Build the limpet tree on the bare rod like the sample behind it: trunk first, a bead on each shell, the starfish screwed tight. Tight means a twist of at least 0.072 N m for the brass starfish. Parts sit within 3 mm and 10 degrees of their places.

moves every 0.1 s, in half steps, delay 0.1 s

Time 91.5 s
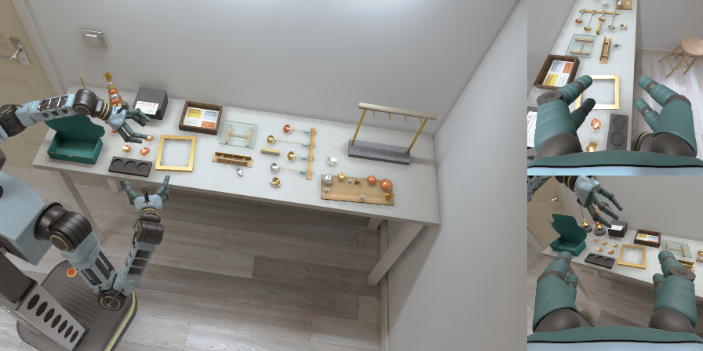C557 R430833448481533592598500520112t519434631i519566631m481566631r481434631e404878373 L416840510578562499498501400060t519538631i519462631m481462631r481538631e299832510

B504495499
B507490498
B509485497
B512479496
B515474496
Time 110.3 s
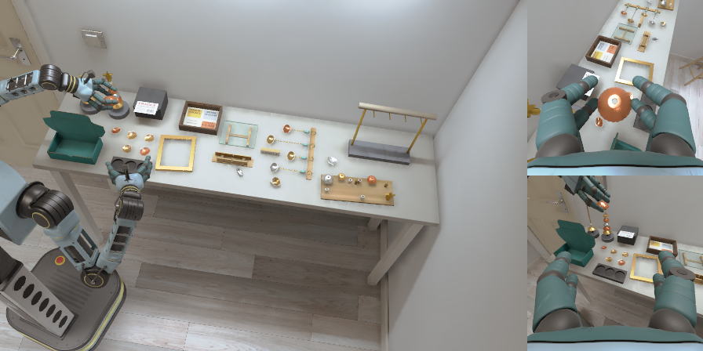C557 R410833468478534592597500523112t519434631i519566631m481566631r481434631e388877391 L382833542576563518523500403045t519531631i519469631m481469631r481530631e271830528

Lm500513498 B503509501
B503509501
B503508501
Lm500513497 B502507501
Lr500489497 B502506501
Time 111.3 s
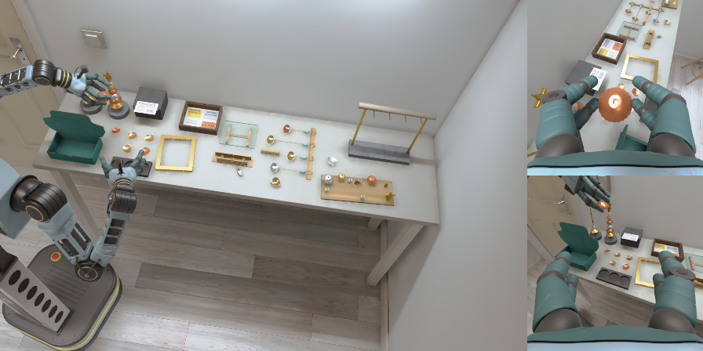C557 R405833472478534591597500523112t519434631i519566631m481566631r481434631e383877396 L376833546576562518524500403045t519531631i519469631m481470631r481531631e265830532

B502505501
B502507501
Lm500511498r500487498 B502508501
B503509501
B503509501
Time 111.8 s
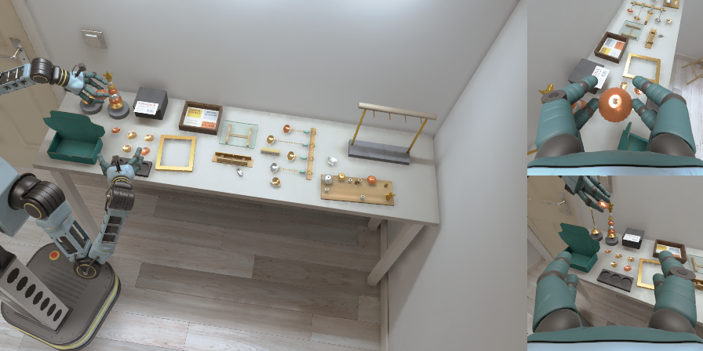C557 R402833475478534591597500524112t519434631i519566631m481566631r481434631e381877398 L373833549576562519524500403045t519531631i519469631m481470631r481531631e263830534

B502508501
B502507501
B502506501
Lr500487498
hold
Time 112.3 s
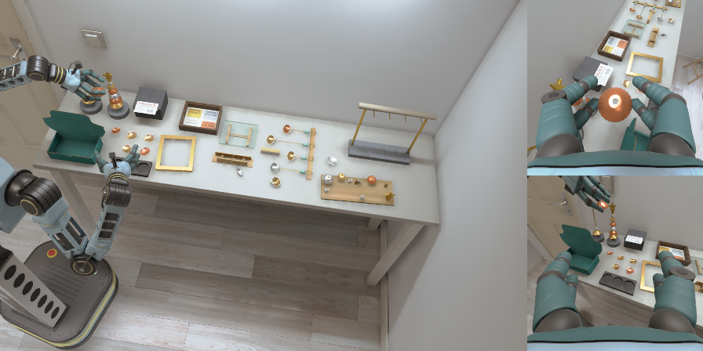C557 R399833478477534591597500524112t519434631i519566631m481566631r481434631e378877401 L370833551576563519524500403045t519531631i519469631m481470631r481531631e259830536

hold
hold
hold
hold
L486502511500498500500r500486497
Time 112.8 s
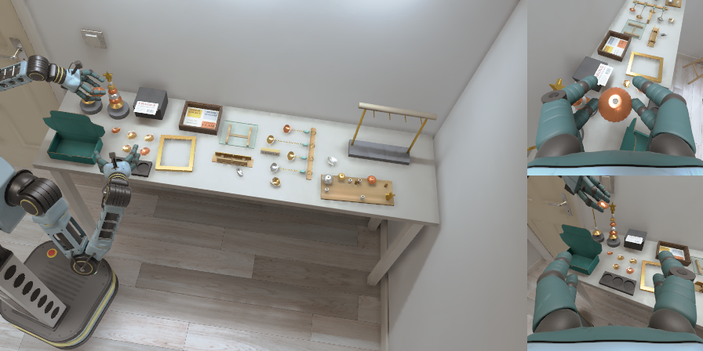C557 R399833478477534591597500524112t519434631i519566631m481566631r481434631e378877401 L370833551576563519524500403045t519531631i519469631m481470631r481531631e259830536

L475504524500494500500
L456510546500490500500
L440514566500484500500
L426520585500480500500
L416522596500478500500
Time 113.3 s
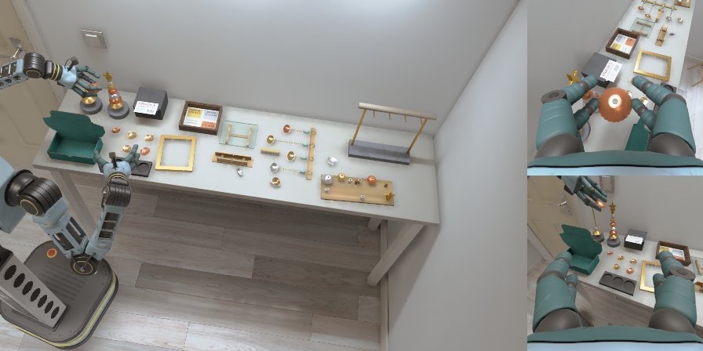C557 R399833478477534591597500524112t519434631i519566631m481566631r481434631e378877401 L364834559574563523530500405045t519531631i519469631m481470631r481531631e255832537

L414522597500478500500
L416524594500480500500e439510500
L427524581500484500500e449504500
L440526566500488500500
L453528552502490500500
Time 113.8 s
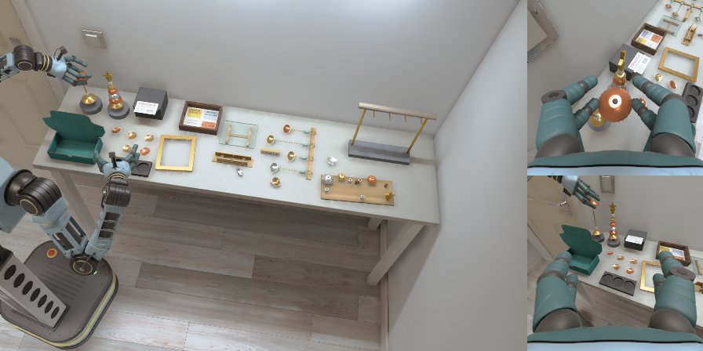C557 R399833478477534591597500524112t519434631i519566631m481566631r481434631e378877401 L349839577571562533542500409045t519531631i519469631m481470631r481531631e243834537

L461528543m500511497
L466528536
L472526529500498500500
L480518518
hold
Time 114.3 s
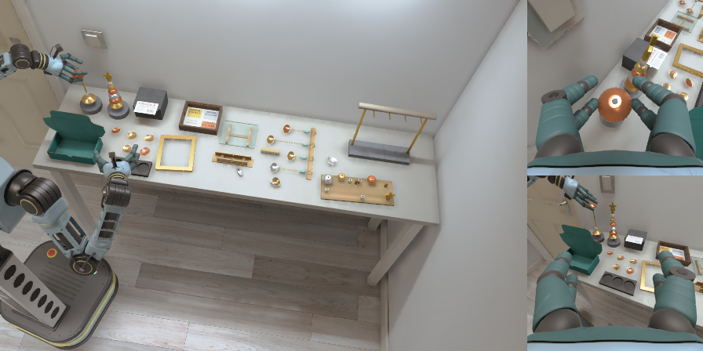C557 R399833478477534591597500524112t519434631i519566631m481566631r481434631e378877401 L341845586570562535545500411045t519531631i519469631m481469631r481530631e237836537

hold
Lm500512498
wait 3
L502508502
L503518505
L505524505
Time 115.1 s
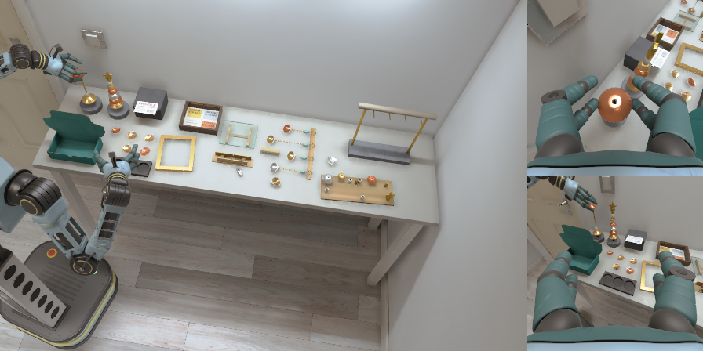C557 R399833478477534591597500524112t519434631i519566631m481566631r481434631e378877401 L341846586570562535545500411045t519531631i519469631m481469631r481530631e237837537

L504522503m500512499
L502518500
L500518498r500487498
L498520498m500513498
L498526498
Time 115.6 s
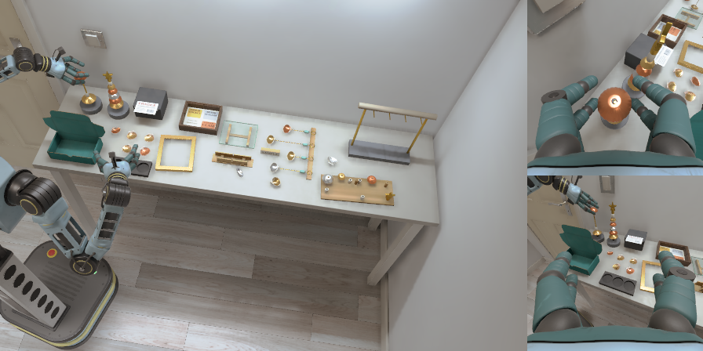C557 R399833478477534591597500524112t519434631i519566631m481566631r481434631e378877401 L342851587570562535545500411045t519531631i519469631m481469632r481530631e238839536

L496540499
L498554500
L496568499r500488497
L498574498m500497500r500504500
L498576498m500491501r500510502
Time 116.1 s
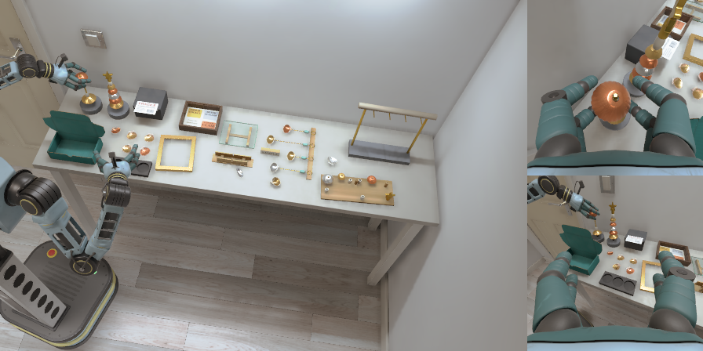C557 R399833478477534591597500524112t519434631i519566631m481566631r481434631e378877401 L342860587570562535545500411045t519531631i519469631m481480630r481519629e237842535

L498576498m500490501r500510502e496526489
L496570497r500507501e496520491
L496560497
L496546497
L498534498t500506500i500494500m500493500r500507500
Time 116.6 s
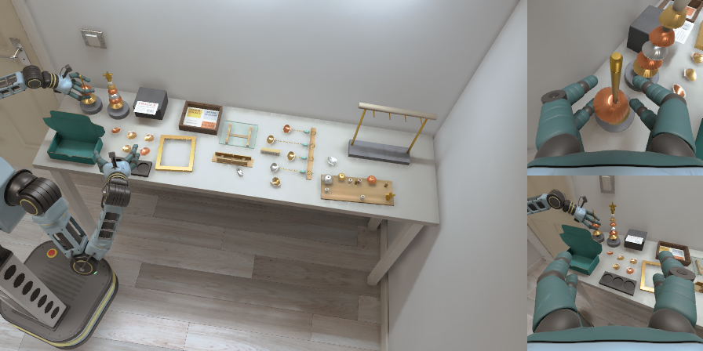C557 R399833478477534591597500524112t519434631i519566631m481566631r481434631e378877401 L342875587570562535545500411045t519531631i519469631m481470631r481530631e236848532

Lt500508500i500492500m500491500r500508500
hold
L498502500
Lr500502500
hold
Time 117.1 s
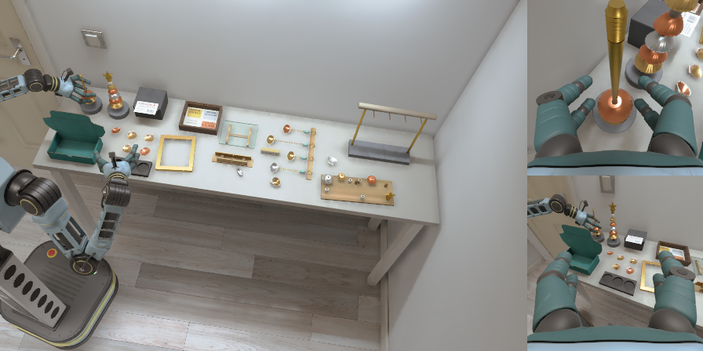C557 R399833478477534591597500524112t519434631i519566631m481566631r481434631e378877401 L342877587570562535545500411060t519538631i519462631m481462631r481537631e236849532

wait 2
L487496493t500502500i500498500m500498500r500503500
L478490488
L473474484r500502500
L470454486
L467426483
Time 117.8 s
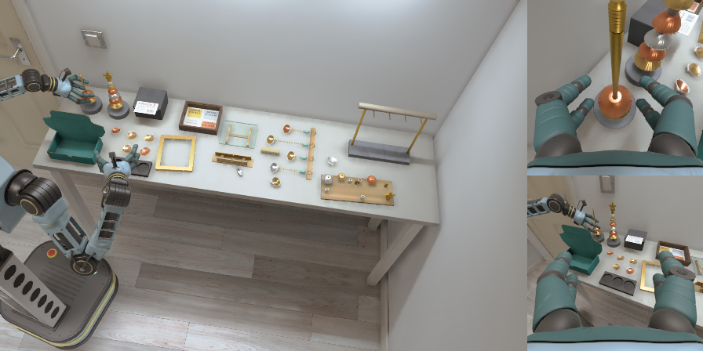C557 R399833478477534591597500524112t519434631i519566631m481566631r481434631e378877401 L340876586570562535545500411064t519540631i519460631m481460631r481540631e233849532

L461404480
L462388474
L469384469t500494500i500506500m500506500r500494500
L493398462500498502500t500488500i500512500m500512500r500488500e497458516
L523424456497498504500t500488500i500512500m500512500r500488500
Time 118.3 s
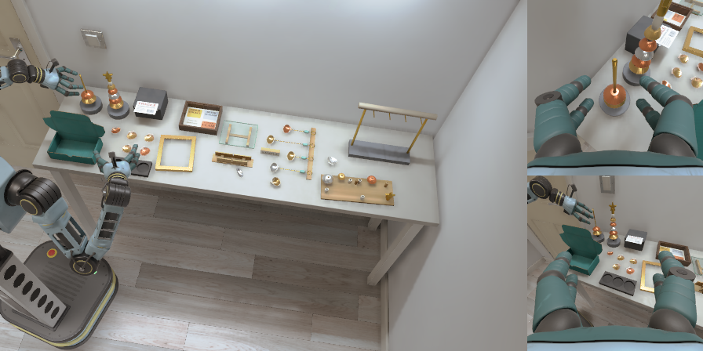C557 R399833478477534591597500524112t519434631i519566631m481566631r481434631e378878401 L333856581570562536545500411059t519537631i519462631m481462631r481538631e227842533

L561454447496496507500t500488500i500512500m500512500r500488500
L591482441496494507500t500498500i500502500m500502500r500498500
L612498437496494509500t500495499i500507499m500507499r500493499
L621508434496494507500t500496500i500505500m500504500r500495500
L623512433495494507500t500495500e627486498
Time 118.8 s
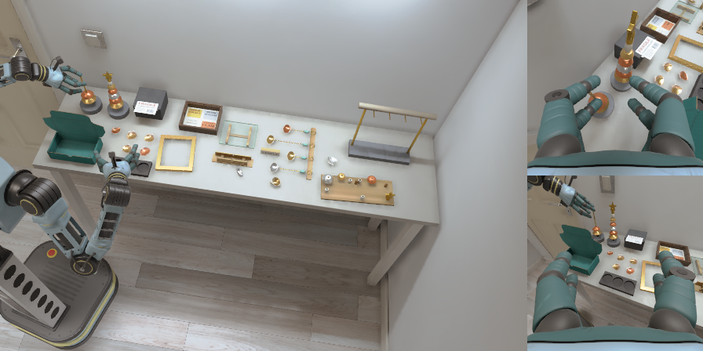C557 R399833478477534591597500524112t519434631i519566631m481566631r481434631e378878401 L345850573566566536548500412036t519526631i519473631m481473631r481527631e238839536

L626514431495494507500t500500501i500501500m500500501r500499500
L626512431496494507500t500496498i500507498m500507498r500493498
L624514431496492507500t500499500i500501500m500502500r500499500
L619512434496492507500t500496499i500505499m500505499r500495499
L610514438496494507500t500493498i500509497m500509497r500490497
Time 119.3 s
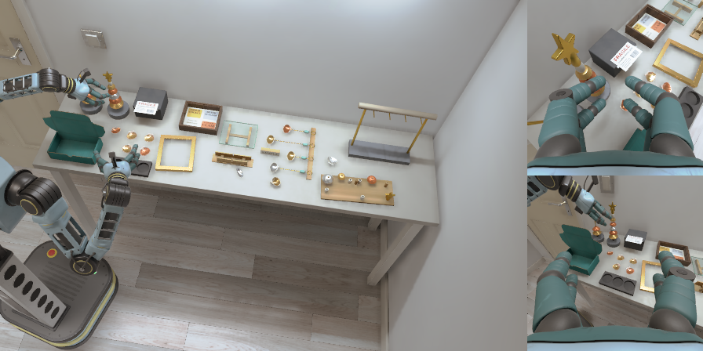C557 R399833478477534591597500524112t519434631i519566631m481566631r481434631e378877401 L372853559560571537552500415024t519520630i519480630m481480630r481520630e268835532

L589510450497496505500t500501501i500499501m500499501r500501501e592474457
L564508464497496504500
L537502479i500494502
L516500489t500502500
hold
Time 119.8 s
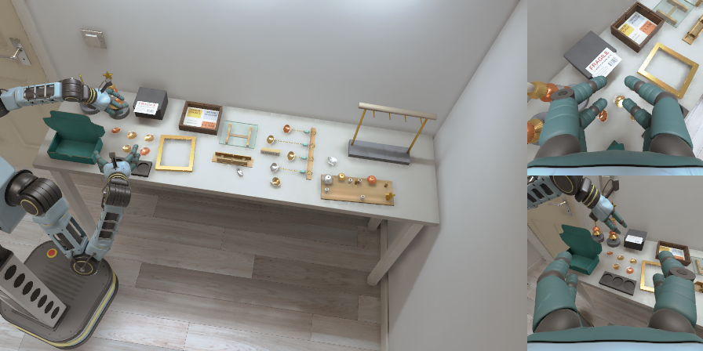C557 R399833478477534591597500524112t519434631i519566631m481566631r481434631e378877401 L387855551556574537555500416024t519520631i519480631m481480631r481520631e282832526

hold
hold
hold
B496492499
B489479497
B482466495
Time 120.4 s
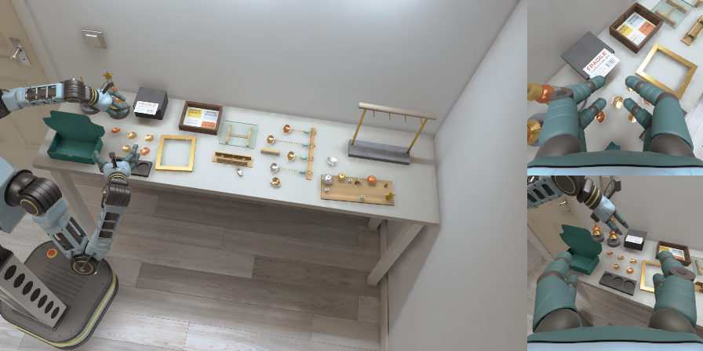C557 R400833477477534591597500524112t519434631i519566631m481566631r481434631e380877397 L388855550556574536555499416026t519521631i519479631m481479631r481520631e285832523

B478457493
B477454492
B479458493
B483468495
B490482497
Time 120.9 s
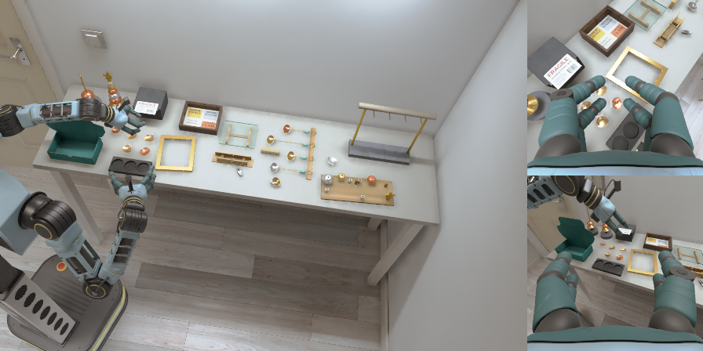C557 R419833453479533592598501522112t519434631i519566631m481566631r481434631e395877377 L409855526557574536553501415026t519521631i519479631m481479631r481520631e303832504

B498494499
B504496499
B507491498
B510483496
B513476494
